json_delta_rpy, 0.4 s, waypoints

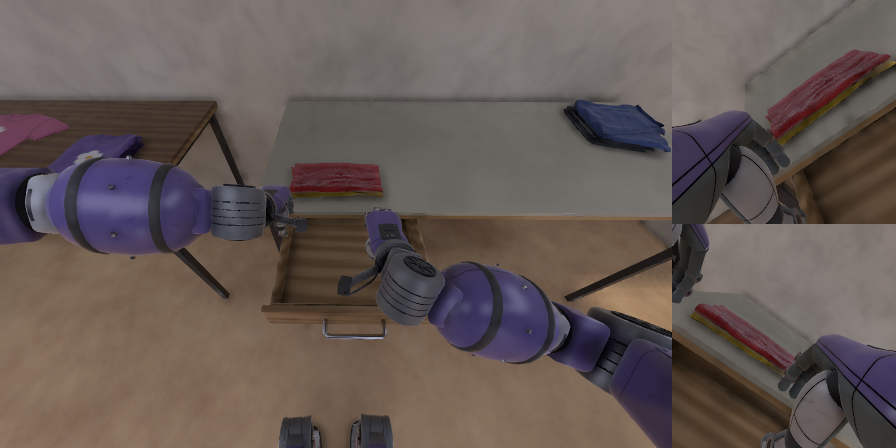R 462 -79 851, 40 -1 -92, 92 0 40, 48, tips 15 15 124, 21 78 126, 4 78 125, -13 79 121. L 509 118 853, 14 0 -99, -99 1 -14, 48, tips 15 -15 124, 21 -78 125, 4 -78 125, -13 -78 121. Base. Head 0 52. Camera 174 0 1265, 62 0 -78, 0 -100 0

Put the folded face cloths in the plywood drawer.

{"right": {"position": {"x": 153.4, "y": -27.6, "z": -3.3}, "rotation": {"roll": 0.2, "pitch": 13.6, "yaw": 0.0}, "grip": 0.51, "thumb": {"thumb_x": 0.2, "thumb_y": 0.6, "thumb_z": 0.2}, "middle": {"middle_x": 0.1, "middle_y": 0.6, "middle_z": -0.1}, "ring": {"ring_x": -0.3, "ring_y": 0.1, "ring_z": 0.0}}, "left": {"position": {"x": 114.2, "y": -7.6, "z": -7.3}, "rotation": {"roll": 0.1, "pitch": 1.4, "yaw": 0.4}, "thumb": {"thumb_x": 0.1, "thumb_y": 0.6, "thumb_z": 0.0}, "index": {"index_x": 0.0, "index_y": -0.2, "index_z": 0.0}, "middle": {"middle_x": 0.0, "middle_y": -0.1, "middle_z": 0.0}, "ring": {"ring_x": 0.0, "ring_y": -0.2, "ring_z": 0.0}}, "base": {"forward": -0.2, "left": 0.0, "turn_left": 0.0}}
